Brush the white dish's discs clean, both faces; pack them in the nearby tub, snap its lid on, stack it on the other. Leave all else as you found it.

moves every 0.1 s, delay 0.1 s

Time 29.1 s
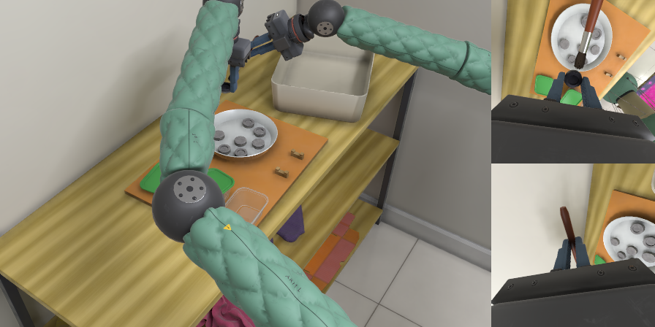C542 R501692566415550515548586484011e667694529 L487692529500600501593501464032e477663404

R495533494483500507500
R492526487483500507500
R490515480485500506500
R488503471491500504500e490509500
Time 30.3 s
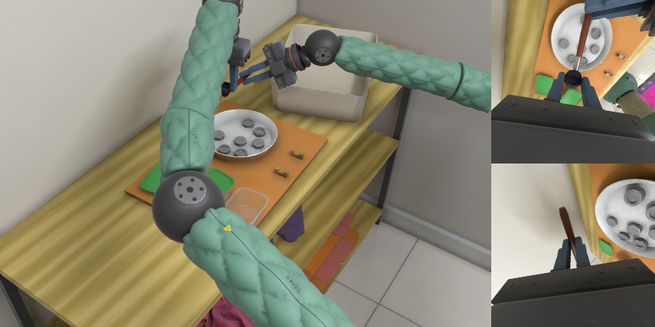C542 R498702557410543503539584462011e669705529 L487692529500600501593500464032e478664404

R509506524500500500500 L505511479500502500500
R507499522503501499500 L507517466500503500500e478512480
R507488522507501497500 L508519458500503499500e474513473
R510478526511500496500 L510520453500503499500e473516470
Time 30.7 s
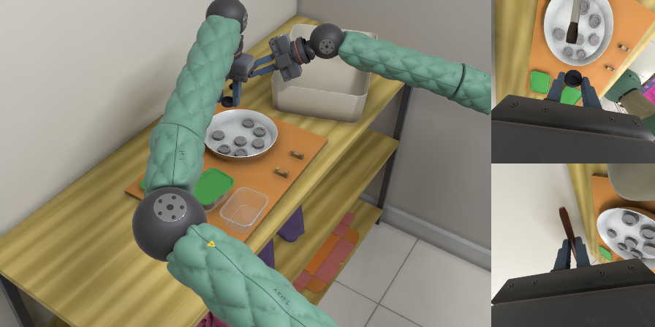C542 R502702568410544505540585465011e669705529 L490700517499600501592501460032e468667393

R513475531513500495500 L512523451500503499500e474519470
R513475533513500495500 L512523453499503499500e478518472
R513475534513500495500 L511523454499503499500
R513474535514501494500e487483500 L511523453499503500500
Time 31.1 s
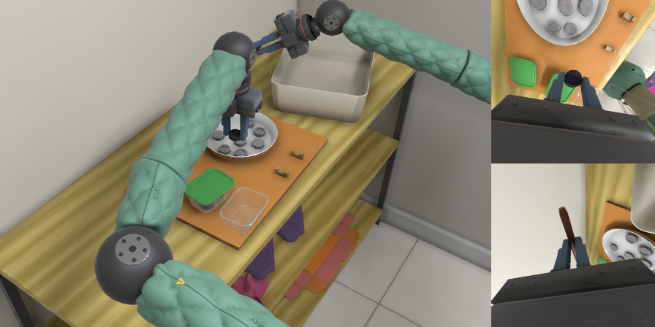C542 R507692582414549513546587482011e668699529 L495710497500600501590501456032e456673377

R512475532514501494500e486484500 L511523453500504500500
R512474531513500495500e487486499 L511523452500504499500
R512477529512500496500 L510521455499503499500
R510481524510501497500 L508517463499502500500
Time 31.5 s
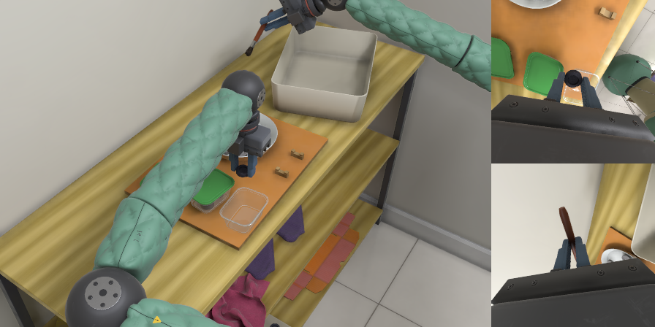C542 R512683596417551523553585498011e667691529 L499720478500600501588500452032e448679363

R506487515506501498500 L506511476
R503493507503500498500 L503506486
R501496502 L501502494500501499500
hold
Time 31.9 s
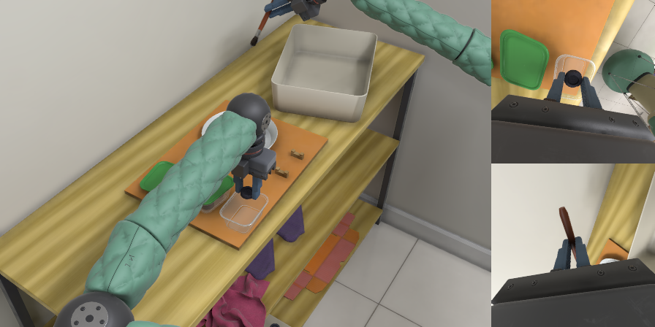C542 R514680601419552526555584503011e665689529 L501724472500600500587500450032e446681358

L500498499500500500500
hold
hold
L500507498
